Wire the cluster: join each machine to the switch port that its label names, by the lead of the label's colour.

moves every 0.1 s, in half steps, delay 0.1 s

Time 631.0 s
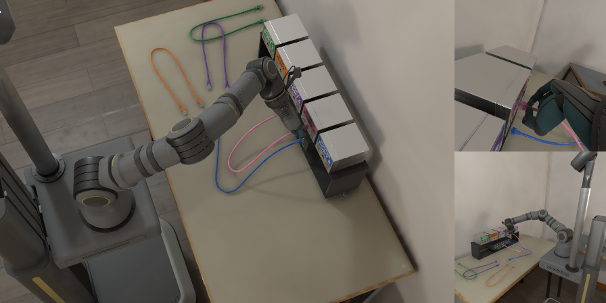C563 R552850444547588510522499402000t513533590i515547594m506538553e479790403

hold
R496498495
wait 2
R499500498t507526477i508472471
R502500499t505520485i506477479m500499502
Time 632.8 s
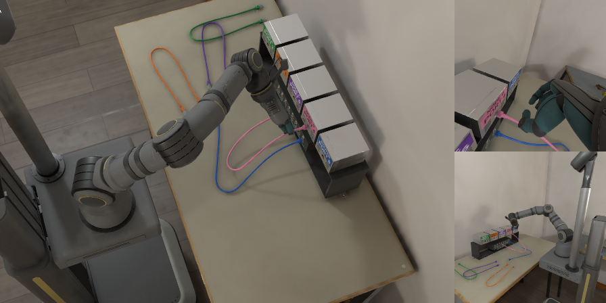C563 R542836441547588510523499403006t515526591i515553591m505536562e472779395

R495496504498494494500t500496500i500503500
R490494506497486487500
R481492512496476474500
R472492517495466467500
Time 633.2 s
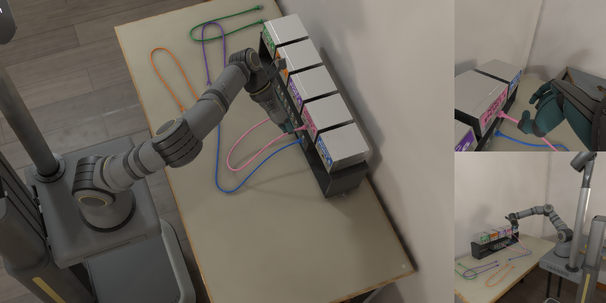C563 R541835442550586511527497404010t515523591i515556591m505536562e470776394

R460492527495452461500
R448496538497440460500e450454477
R436500548501432465500e446454475
R426504555502426472500e446458475
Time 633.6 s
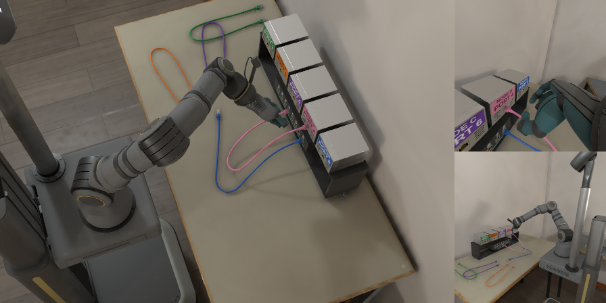C563 R534834447563573526552485416011t515522591i515556591m505536562e462768391

R420508560504424483500
R417508560503422492500
R421508564503422503500
R424508565499420511500e454480466
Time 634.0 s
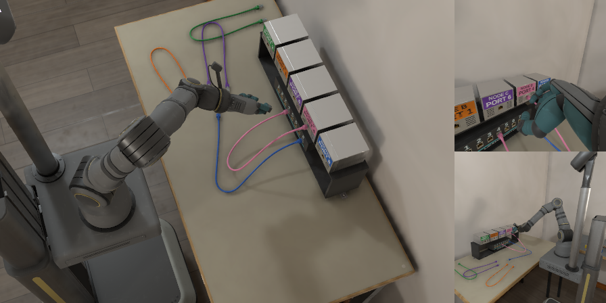C563 R520834459552565555582479447011t515522591i515556591m505536562e452762387

R427518556496424520500e473494457
R431534540494430524500e499508450
R442568519494446521500e545532455
R457602503496464517500e587558463
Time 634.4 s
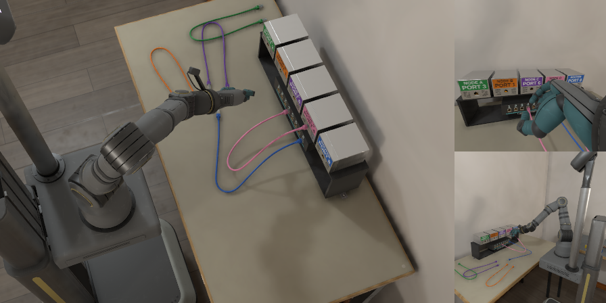C563 R505839468516571569599489488011t515522591i515556591m505536562e451762380

R466628495496478514500e612584473
R472638493496484511500
R474628491495486510500
R479612492497488508500
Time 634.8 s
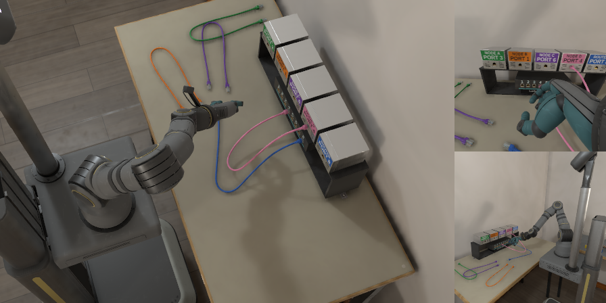C563 R498861468500573568600497503011t515522591i515556591m505536562e470778376

R483586493497490505500
R488564495498494504500
R493536495
R497516497498498501500
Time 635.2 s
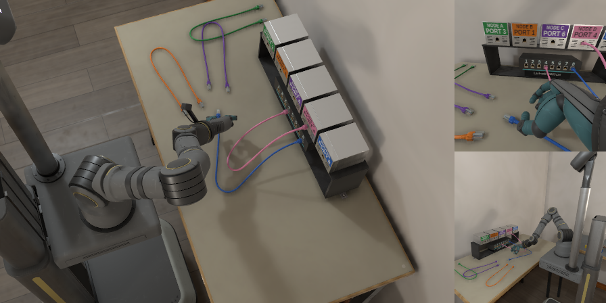C563 R495876467494574567600500509011t515522591i515556591m505536562e477788376

hold
hold
hold
R501510513500504500500
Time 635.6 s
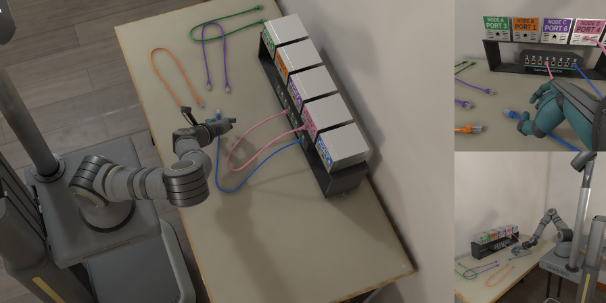C563 R495877467493574566600500510011t515522591i515556591m505536562e477788376

R498524525500506500500
R497540532500506500500
R497548532500506500500
R497544524e527554527
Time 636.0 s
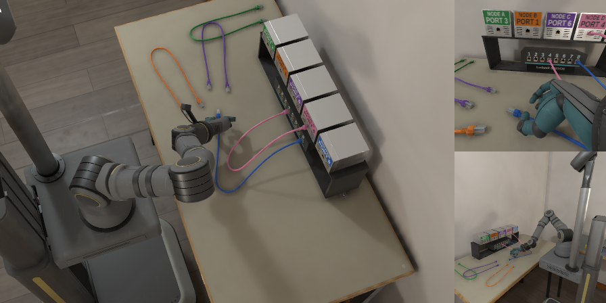C563 R494883471496574567600500506011t515522591i515556591m505536562e481794382

R498536515
R500520506
hold
R500502500
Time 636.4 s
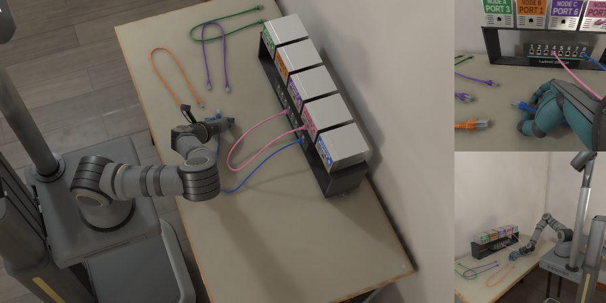C563 R494887473496574567600500505011t515522591i515556591m505536562e484800384

R500500500
hold
Rt500503500i500498500
Rt500505500i500495500
hold
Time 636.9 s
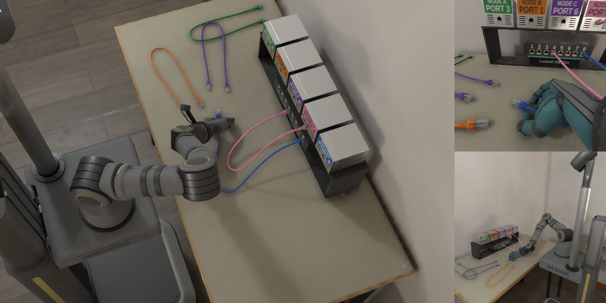C563 R494888473496574567600500505009t515524591i515555591m505536562e484800384

Ri501495500
Rt500502500i501495500
Ri501495500
Rt500502500i500495500
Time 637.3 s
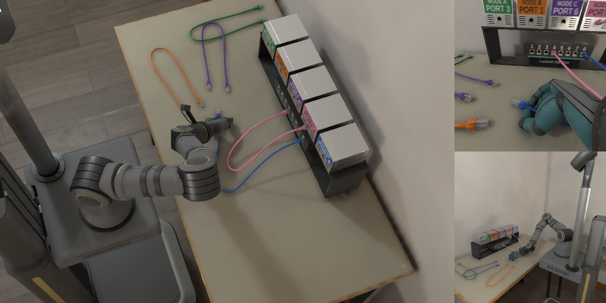C563 R494888473496574567600500505002t515528591i516549592m505536562e484800384

Rt500503500i499500500
Rt500504500i500501500
Rt500505497i501494497
Rt502516490i504483489m500500498
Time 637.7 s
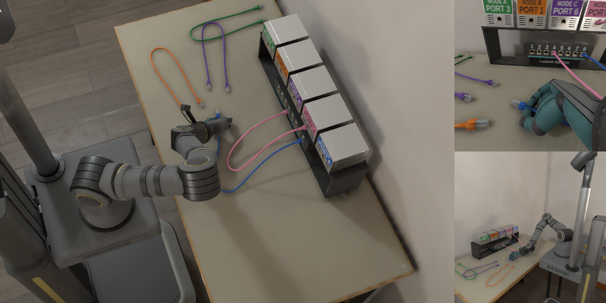C563 R494887473496574567600500505000t515530591i515548592m505536562e484800384

Rt504524480i506476479m500500497
Rt505527478i507475476
R502494499m500500497
R502486499t505527477i507474475
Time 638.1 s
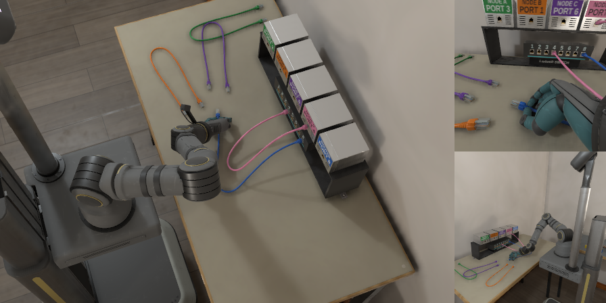C563 R494888473496574567600500505000t515531591i516546592m506536559e484800384

R502476499m500500497
R500472500t504527476i507473475
R500478500
Ri507473474m500500498
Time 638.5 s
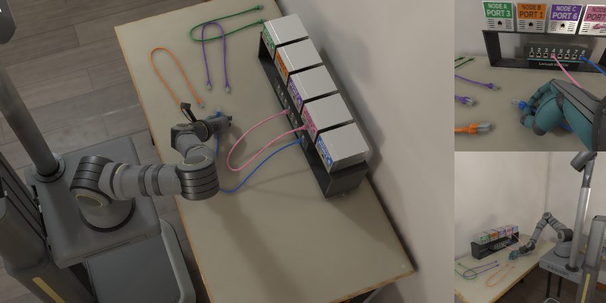C563 R494884473496574567600500505000t516532591i516547592m506536556e482796383

hold
hold
R503484497500502500500t504527475m500501498
R505464496500504500500
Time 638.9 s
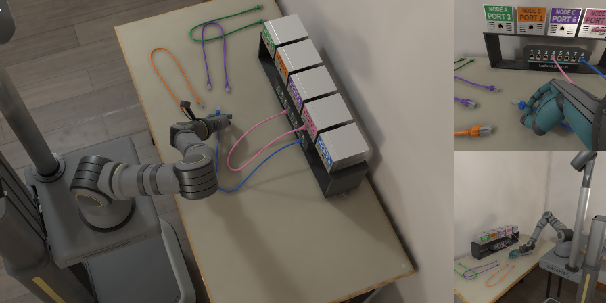C563 R494883473496574567600500505000t515532591i516547592m506537554e482795383

R507434496502508499500
R509412495502510499500
R513390494503512500500e437408483
R512374492503514500500e416396481
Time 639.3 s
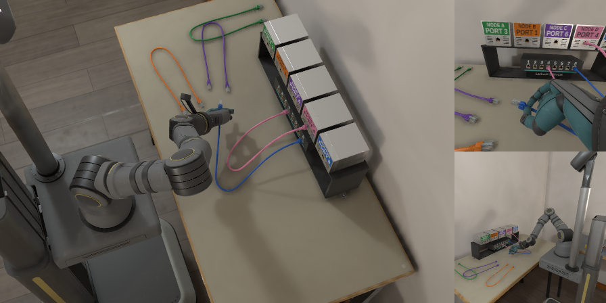C563 R496869473500574567600500500000t515532591i516547592m506537553e475783382

R513364491503516500500e395392483
R515362490502518499500e379396492
R530374479503526497500e378412498
R546392467506536498500e394436503
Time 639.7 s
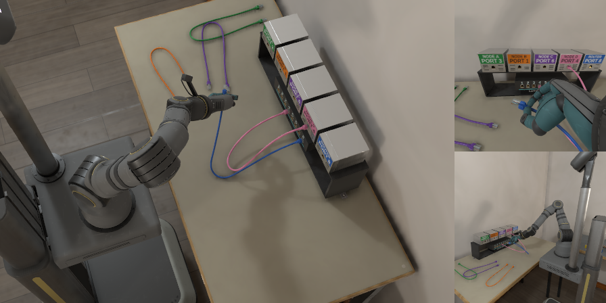C563 R499845471508573568599499488000t515532591i516547592m506537553e456765379

R569428445507548496500e430462503
R584462423507554496500e469484501
R590488405506554495500e492496494
R586498392506550495500e499502487
